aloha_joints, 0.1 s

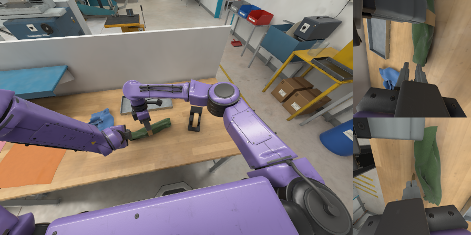R joints 93 -3 79 67 -33 -111 -1, 448 79 93, -28 -8 -96, 93 24 -29, 2. L joints 151 10 15 142 -135 -35 65, 435 189 85, 57 0 -82, -82 -1 -57, 18. Torso joints 756. Base. Head -10 55. Camera 121 -11 621, 56 -10 -82, -17 -98 0
[2.628, 0.168, 0.257, 2.475, -2.349, -0.616, 1.131, 0.19, 1.626, -0.049, 1.376, 1.164, -0.578, -1.939, -0.011, 0.02, 0.756, 0.000, 0.000, 0.000, -0.173, 0.960]

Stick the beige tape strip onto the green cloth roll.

[2.630, 0.168, 0.258, 2.476, -2.347, -0.615, 1.129, 0.19, 1.591, -0.106, 1.371, 1.075, -0.575, -1.951, -0.033, 0.00, 0.756, 0.000, 0.000, 0.000, -0.173, 0.960]
